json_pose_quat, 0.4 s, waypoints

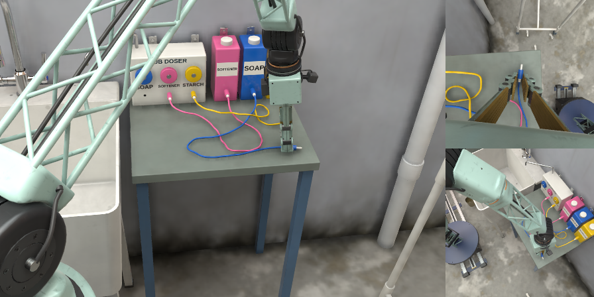R 869 268 25, 11 -9 -99, -66 -75 0, 14. Base. Camera -36 -528 926, 51 60 -62, 78 -62 4
{"arm": {"position": [0.869, 0.268, 0.025], "rotation": [0.025, 0.934, -0.350, 0.067], "gripper": 0.014}, "base": [0.000, 0.000, 0.000]}

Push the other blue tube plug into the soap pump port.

{"arm": {"position": [0.869, 0.268, 0.029], "rotation": [0.024, 0.934, -0.350, 0.068], "gripper": 0.000}, "base": [0.000, 0.000, 0.001]}
